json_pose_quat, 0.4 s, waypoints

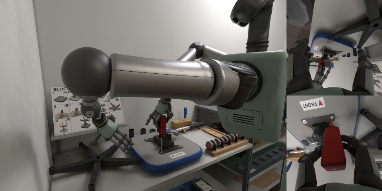R 490 -3 246, 29 -10 -95, 37 93 2, 36, tips 0 -28 144, 23 24 146, 0 25 146, -23 79 145. L 523 291 223, 7 -54 -84, 99 13 0, 126, tips 0 76 145, 23 -74 147, 0 -74 147, -23 -74 147. Base. Camera -57 690 568, 69 -70 -17, -71 -70 -2
{"right": {"position": [0.490, -0.003, 0.246], "rotation": [0.154, 0.189, 0.970, -0.020], "gripper": 0.036, "thumb": [0.000, -0.028, 0.144], "index": [0.023, 0.024, 0.146], "middle": [0.000, 0.025, 0.146], "ring": [-0.023, 0.079, 0.145]}, "left": {"position": [0.523, 0.291, 0.223], "rotation": [0.213, 0.631, 0.722, -0.186], "gripper": 0.126, "thumb": [0.000, 0.076, 0.145], "index": [0.023, -0.074, 0.147], "middle": [0.000, -0.074, 0.147], "ring": [-0.023, -0.074, 0.147]}, "base": [0.000, 0.000, 0.000]}

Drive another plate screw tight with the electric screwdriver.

{"right": {"position": [0.489, -0.003, 0.239], "gripper": 0.020, "thumb": [0.000, 0.002, 0.132], "index": [0.023, 0.002, 0.138], "middle": [0.000, 0.001, 0.137], "ring": [-0.023, 0.080, 0.145]}, "left": {"rotation": [0.214, 0.631, 0.722, -0.186]}}
